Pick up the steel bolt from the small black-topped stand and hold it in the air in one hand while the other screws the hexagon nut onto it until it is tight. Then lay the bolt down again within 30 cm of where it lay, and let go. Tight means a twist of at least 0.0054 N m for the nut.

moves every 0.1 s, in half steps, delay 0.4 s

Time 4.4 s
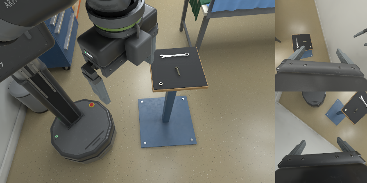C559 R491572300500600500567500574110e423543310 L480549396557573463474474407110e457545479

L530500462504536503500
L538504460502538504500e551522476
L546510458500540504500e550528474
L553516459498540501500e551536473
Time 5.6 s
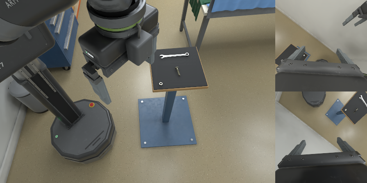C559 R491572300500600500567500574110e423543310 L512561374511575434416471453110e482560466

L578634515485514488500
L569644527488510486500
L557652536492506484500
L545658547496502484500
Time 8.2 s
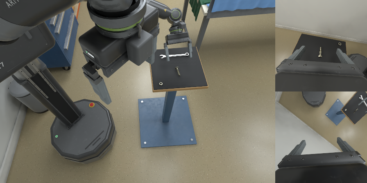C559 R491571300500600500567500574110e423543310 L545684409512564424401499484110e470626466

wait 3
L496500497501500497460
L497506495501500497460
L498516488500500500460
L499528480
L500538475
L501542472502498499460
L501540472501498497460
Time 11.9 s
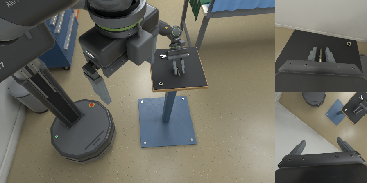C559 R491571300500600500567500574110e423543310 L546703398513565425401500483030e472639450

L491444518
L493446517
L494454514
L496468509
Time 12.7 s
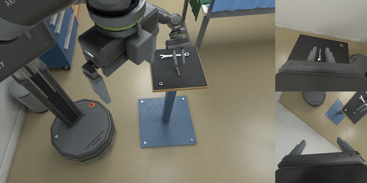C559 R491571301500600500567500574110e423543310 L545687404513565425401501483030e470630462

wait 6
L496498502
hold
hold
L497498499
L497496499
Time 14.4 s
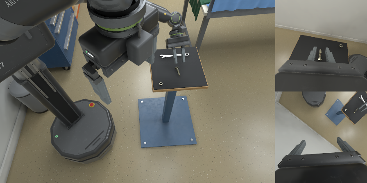C559 R491571300500600500567500574110e423543310 L545686404513565425401500483030e470628464

L491426525
L494444519497500499500
L496470509
L495488503
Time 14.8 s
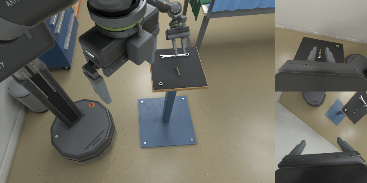C559 R491571301500600500567500574110e423543311 L545673409513565425401501483030e469616472

L496496500500500500500
hold
hold
hold
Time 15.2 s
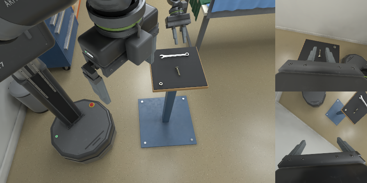C559 R491571300500600500567500574110e423543310 L544661414513564425401501483030e470603478

hold
L497502499500500500503
L496510497
L497528495
L497548490
L501566484
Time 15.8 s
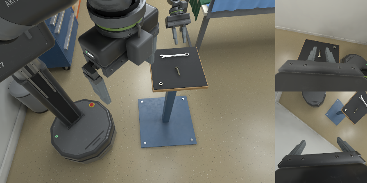C559 R491571300500600500567500574110e423543310 L544661414513564425401500483030e470603478

L501578481500498500500
L499566485
L497546490
L497522495
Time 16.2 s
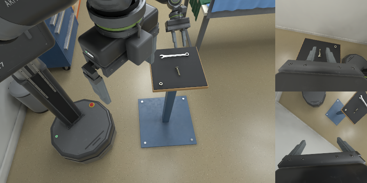C559 R491571300500600500567500574110e423543311 L544668412513564425401500483033e469610475

hold
hold
hold
hold
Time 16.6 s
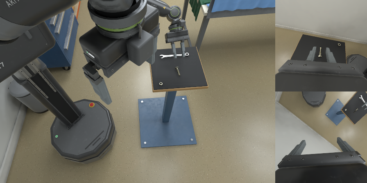C559 R491572300499600500567500574110e422543311 L545683409514564425402500482033e469624468

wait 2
L497502499500500500497
L497508495
L500518487
L500530479
L500540475
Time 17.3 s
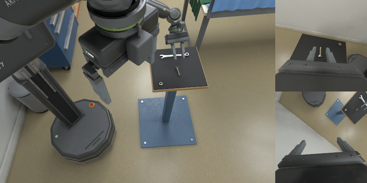C559 R491571300500600500567500574110e422543311 L545683409514564425402500482033e469625467

L501544472
L501542472
L501538477
L499530485
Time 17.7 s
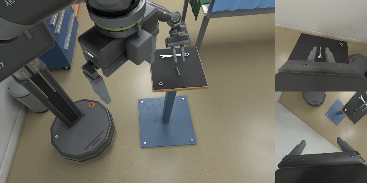C559 R491571300500600500567500574110e422543311 L545688406513564425402500482030e469629463

L497522490
L497512495
L498506496
hold
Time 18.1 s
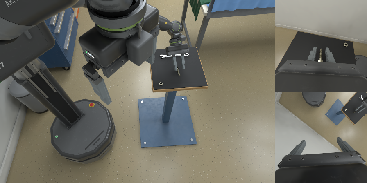C559 R491571300500600500567500574110e422542311 L546698400513564425402500482030e471636454

L497498499500498500500
L497498499500498500470
L496498500
hold
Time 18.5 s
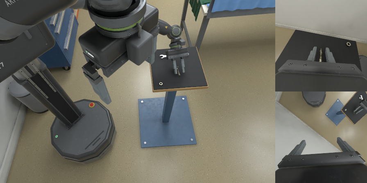C559 R491571300500600500567500574110e422542311 L547702399513564425402500482030e472638451

hold
hold
hold
hold
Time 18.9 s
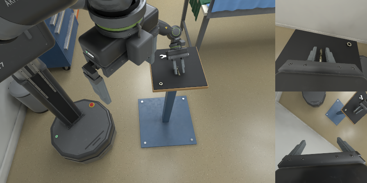C559 R491571300500600500567500574110e422542311 L547702399514564425402500482030e471639451

hold
L496496502500500500523
hold
hold
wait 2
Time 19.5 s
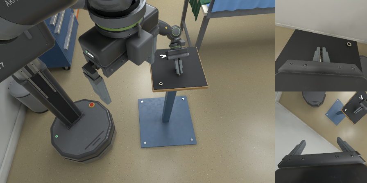C559 R491571300500600500567500574110e422542311 L547702399514564425402500482007e471639451

hold
L497494499
L496490500
L496480505
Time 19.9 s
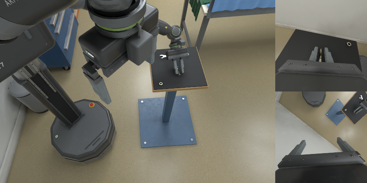C559 R491571300500600500567500574110e422542311 L547702399514564425402500482029e471638451

L495466512
L494452514
L491446518
L493446517
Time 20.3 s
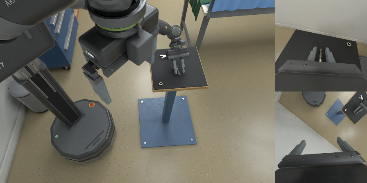C559 R491571300500600500567500574110e422542311 L547702399514564425402499482030e471638451

L494454514
L496468509
hold
L496496500
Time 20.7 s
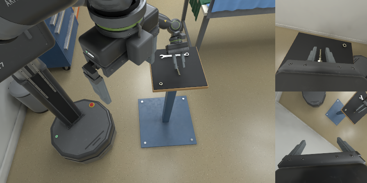C559 R491571300500600500567500574110e422542311 L546693402514564425402500481030e470633459

hold
hold
hold
hold
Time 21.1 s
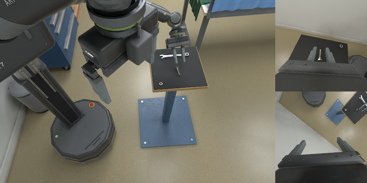C559 R491571300500600500567500574110e422542311 L546686405514564425402500481030e470629464

hold
L496490502
L497478506
L495454516
L492430527
L489416531
L489416531
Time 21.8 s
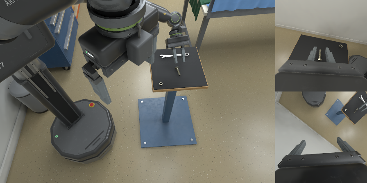C559 R491571300500600500567500574110e422542311 L545686405514564425402500482030e469628464

L491426525
L494444519
L496470509
L496490502
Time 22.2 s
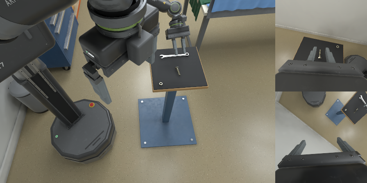C559 R491571301500600500567500574110e422542311 L545672410514565425402500481030e469616473

hold
hold
hold
hold
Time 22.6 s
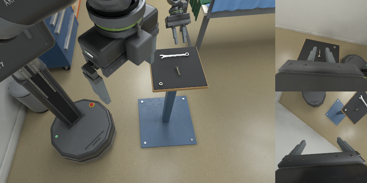C559 R491571300500600500567500574110e422542311 L544661414514565425402500482030e470602478

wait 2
L496502500501500497503
L497510499
L497528495500500500500
L497546490
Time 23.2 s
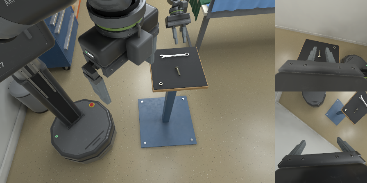C559 R491571300500600500567500574110e422542311 L544661414514564425402500482030e470602478

L499566485500500500503
Re503510496 L500578482
L499566485
L499544489
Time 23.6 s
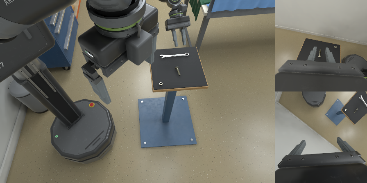C559 R491571300500600500567500574110e422542311 L544666413514564425402500482033e469606477

L497522495
hold
hold
hold
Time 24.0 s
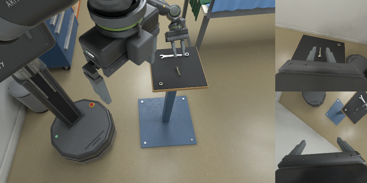C559 R491571300500600500567500574110e423543310 L545681410514564425402500482033e469622470

hold
R489502501
hold
hold
L497502499500500500497
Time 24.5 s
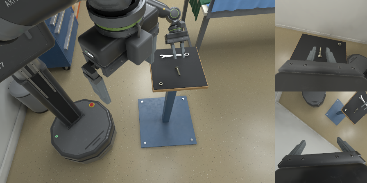C559 R491571300500600500567500574110e423543310 L545683409514564425402500482033e469625468

L497508495
L498518488
L501532481
L503546471
L503554467
L502550470
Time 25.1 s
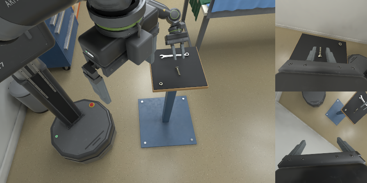C559 R491571301500600500567500574110e423543310 L545685408514564425402500482033e469626467

L501542477
L499532485
L498522492
L499512494
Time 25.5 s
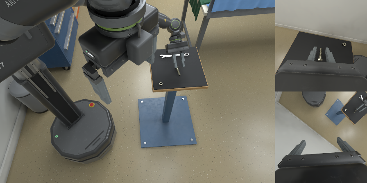C559 R491571300500600500567500574110e423543310 L546696402514564425402500482030e470634458

L498506496
L496502497
hold
hold
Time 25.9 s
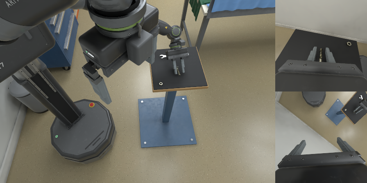C559 R491571300500600500567500574110e423543311 L547703399514564425402500482030e471639451

L496496500499498498470
hold
L496496502500500500500
hold
L497498499
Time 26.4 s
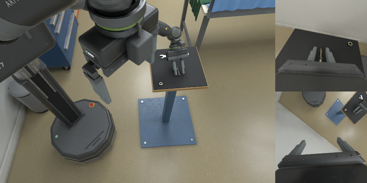C559 R491571300500600500567500574110e423543311 L547704399514564425402500482030e472639450

hold
hold
hold
hold
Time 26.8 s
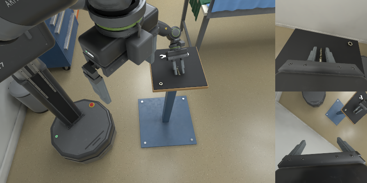C559 R491571301500600500567500574110e423543311 L547704399515564425402500481023e471639450

hold
R489502501
R491508500502496499500
R496518500505488497500
R502530499510478497500
R504540500513470495500e511542478
R507552501516464492500e515558469
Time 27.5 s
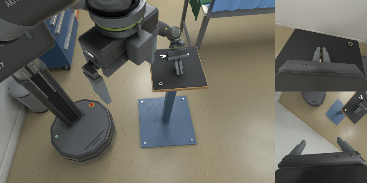C559 R491572300500600500567500574110e423543310 L547704399515564425402500481008e471639450

R512562501517456489500e511564469
R510568502520450487500
R509574504524446481500
R507582505525442475500
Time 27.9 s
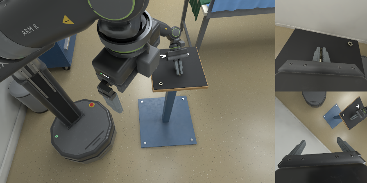C559 R494579300502600509552492585110e424549307 L547704399515564425402500481008e471639450

R504586507525440471500
R499586512525440466500
R496586514525440462500
R490584515524442456500
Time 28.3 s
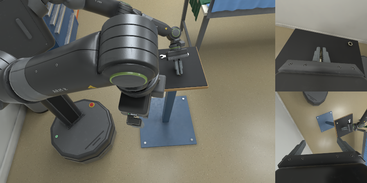C559 R498595301507596527513473595110e426566299 L547704399515564425402500481008e471639450

R481582512522446452500
R474582502518454452500
R469584492516464453500
R464582487513470455500
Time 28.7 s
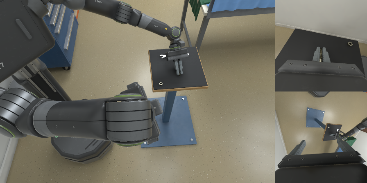C559 R499614303514586550460459582110e424589293 L547704399515564425402500481008e471639450

R460578489511474456500
R458572493507480458500
R456564494505484461500
R458556497502486465500
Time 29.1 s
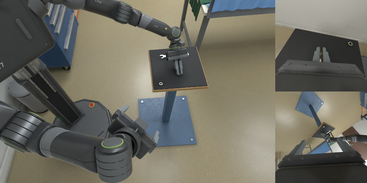C559 R494633303524571567424471558110e416614290 L547704399515564425402500481008e471639450

R459548499502488470500
R463540499502490474500
R470530500500494478500
R476522501499496485500
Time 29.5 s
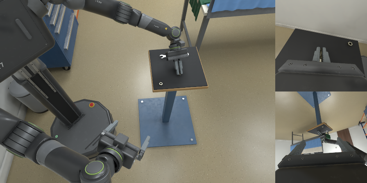C559 R485649301533558574410495544110e404633291 L547704399515564425402500481008e471639450

R483514502499498489500
R491506500
R496500500
hold
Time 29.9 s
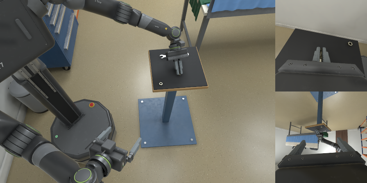C559 R479658301539551576409513538110e395644293 L547704399515564425402500481008e472639450

hold
hold
hold
R494496501
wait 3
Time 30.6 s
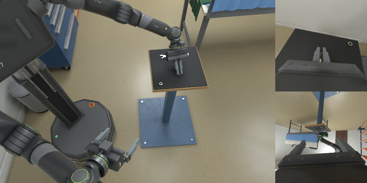C559 R477659301540550577409516538110e392647294 L547704399515564425402500481008e472639449

R497498499500498500460 L497492499
R497498499500498500460 L497482499
R496498500500500500460 L496466497
L492452493502498504500
R496498500502500499460 L482450482502494512500
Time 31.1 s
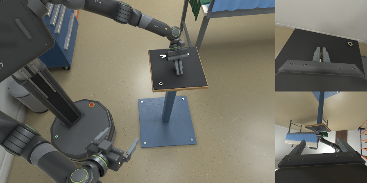C559 R477659301540550577409516538110e392647294 L547704399515564425402500481008e472639449

R496498500502500499460 L471458466504488520500
R497498499500500500460 L461470448507484530500
L452480435507480539500
R497500499 L445484421508476545500
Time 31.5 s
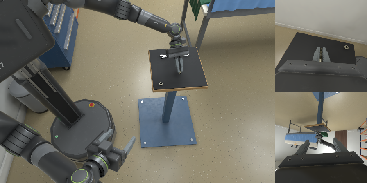C559 R477659301540550577409516537075e392647294 L546696397514565426402498480008e471637454

L437484414509474552500
R496498500 L431484407511470555500
L428482402513468559500
L425480400512468561500
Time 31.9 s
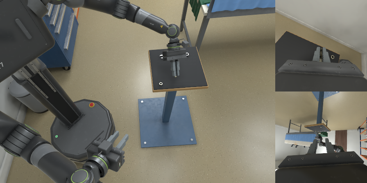C559 R477659301540550577408515537028e392646294 L537691385506572430409475466008e469637456

L424480398512468561500
L425478397512468561500
L425478395512468561500
L425478395512468561500
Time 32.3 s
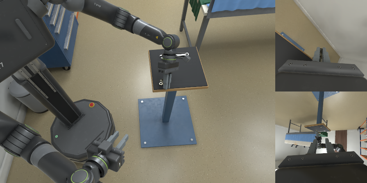C559 R477659301540550577409515537028e392646294 L522688364490576436438445444008e469644445

L425476397512468561500
L429476399513470559500
L431478403512470557500
L431476403511470555500
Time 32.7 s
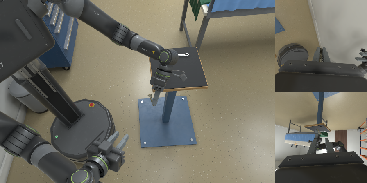C559 R477659301540550577409515537028e392647294 L506684340469572438484432429008e469652425

L435476406510472553500
L445480421508476545500
L460484442507482535500
L477490469503490519500
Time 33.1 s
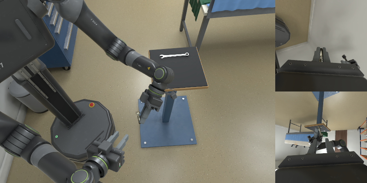C559 R477659301540550577409515537028e392647294 L491679318454561435531442424008e464657406

hold
hold
L499498503500500500500
hold
